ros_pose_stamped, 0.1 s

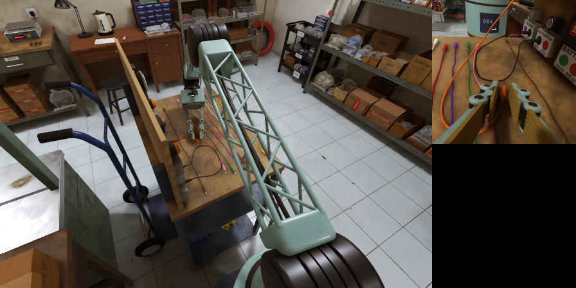R 743 -75 876, -82 28 -50, 33 94 0, 24. Camera 51 173 1585, 61 -31 -73, -46 -89 0
pose: {position: {x: 0.7430, y: -0.0754, z: 0.8757}, orientation: {x: -0.144, y: -0.853, z: -0.082, w: 0.495}}
gripper: {position: 0.0236}

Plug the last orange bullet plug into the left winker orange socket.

pose: {position: {x: 0.7431, y: -0.0753, z: 0.8747}, orientation: {x: -0.145, y: -0.854, z: -0.081, w: 0.492}}
gripper: {position: 0.0000}
